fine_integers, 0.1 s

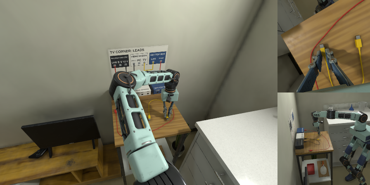R 381 -400 33, -15 8 -99, 56 83 -1, 14. Base. Camera -8 87 698, 65 -43 -63, -55 -84 0
38052,-39952,3335,-8648,-28481,-549,1375,0,0,0

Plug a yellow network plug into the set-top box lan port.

38027,-39932,4922,-5958,-29090,-339,0,-4,4,0
